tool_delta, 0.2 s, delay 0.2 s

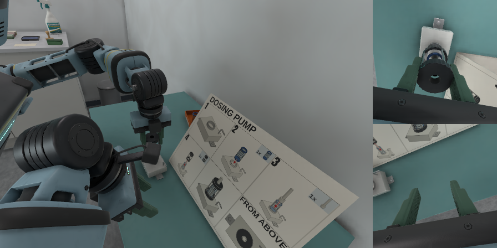R -51 348 194, 44 88 18, 38 0 -92, 50. L -78 397 416, 0 100 2, 89 -1 45, 43. Base. Camera 515, 5 60 80, 100 -9 0

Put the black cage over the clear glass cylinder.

R500500500 L500500507500500500490 B500500500
